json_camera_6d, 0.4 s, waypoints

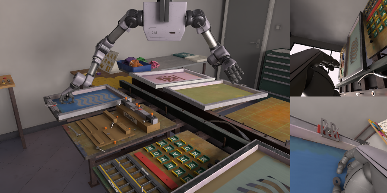R -579 57 1694, 1 93 37, -100 3 -4, 13, tips 16 26 108, 23 66 109, 5 44 74, -11 40 66, -27 37 59. L 509 -86 1272, 49 86 -17, 44 -8 89, 96, tips 15 12 123, 26 -105 124, 5 -106 125, -16 -106 122, -40 -102 103. Base. Camera 668, 0 -93 -36
{"right": {"position": [-0.579, 0.057, 1.694], "rotation": [0.043, 0.367, -0.929, -0.999, 0.026, -0.036], "gripper": 0.013, "thumb": [0.016, 0.026, 0.108], "index": [0.023, 0.066, 0.109], "middle": [0.005, 0.044, 0.074], "ring": [-0.011, 0.040, 0.066], "little": [-0.027, 0.037, 0.059]}, "left": {"position": [0.509, -0.086, 1.272], "rotation": [-0.751, 0.511, 0.418, 0.445, -0.076, 0.892], "gripper": 0.096, "thumb": [0.015, 0.012, 0.123], "index": [0.026, -0.105, 0.124], "middle": [0.005, -0.106, 0.125], "ring": [-0.016, -0.106, 0.122], "little": [-0.040, -0.102, 0.103]}, "base": [0.000, 0.000, 0.000]}

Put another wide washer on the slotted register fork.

{"right": {"position": [-0.579, 0.057, 1.694], "rotation": [0.044, 0.367, -0.929, -0.999, 0.025, -0.038], "gripper": 0.007, "thumb": [0.016, 0.031, 0.109], "index": [0.023, 0.062, 0.110], "middle": [0.005, 0.044, 0.074], "ring": [-0.012, 0.040, 0.065], "little": [-0.027, 0.037, 0.059]}, "left": {"position": [0.509, -0.086, 1.272], "rotation": [-0.751, 0.511, 0.418, 0.445, -0.076, 0.892], "gripper": 0.096, "thumb": [0.015, 0.012, 0.123], "index": [0.026, -0.105, 0.124], "middle": [0.005, -0.106, 0.125], "ring": [-0.016, -0.106, 0.122], "little": [-0.040, -0.102, 0.103]}, "base": [0.000, 0.000, 0.000]}
